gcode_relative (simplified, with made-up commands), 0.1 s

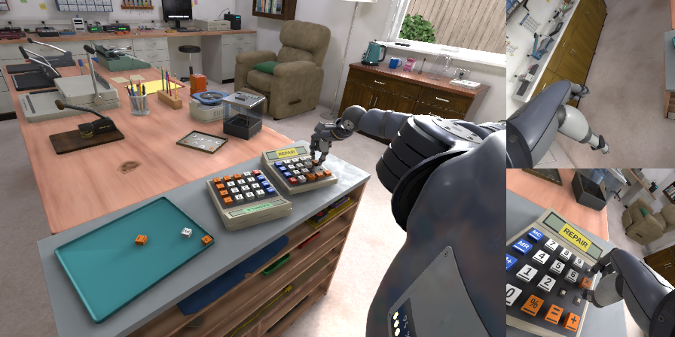R 160 -726 53, 0 0 -100, 55 -83 0, 12, tips 15 28 124, 15 67 125, 7 45 63, -10 43 56, -22 42 51. L 503 197 294, 0 0 -100, -100 0 0, 96, tips 15 12 123, 21 -106 124, 4 -106 125, -13 -107 122, -28 -104 102. Base. Camera 255 123 534, 13 -83 -55, -98 -19 6

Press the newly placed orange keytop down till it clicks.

T1 G91 G1 X2.2 Y-4.8 Z3.8 A-1.2 B-0.7 C0.0 S14.4
T1 M100 (thumb) 0.0 -1.4 0.0
T1 M100 (index) 0.1 1.4 0.0
T1 M100 (middle) 0.0 0.0 2.5
T1 M100 (ring) 0.1 -1.2 3.1
T1 M100 (little) 0.3 -1.0 2.4
